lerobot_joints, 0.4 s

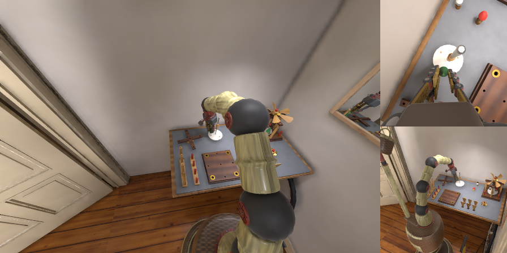R joints -9 25 22 79 -17 47 69, 717 45 110, 16 -19 -97, -77 -64 0, 23. Torso joints 176. Base. Camera 60 194 828, 69 1 -72, 2 -100 0
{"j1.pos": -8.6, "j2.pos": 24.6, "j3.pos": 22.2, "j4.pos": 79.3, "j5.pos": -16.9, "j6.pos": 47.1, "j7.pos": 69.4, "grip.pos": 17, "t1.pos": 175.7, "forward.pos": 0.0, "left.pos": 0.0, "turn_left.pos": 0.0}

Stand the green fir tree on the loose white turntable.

{"j1.pos": -8.5, "j2.pos": 24.8, "j3.pos": 22.8, "j4.pos": 79.7, "j5.pos": -17.2, "j6.pos": 46.0, "j7.pos": 69.7, "grip.pos": 0, "t1.pos": 175.7, "forward.pos": 0.1, "left.pos": 0.0, "turn_left.pos": 0.0}
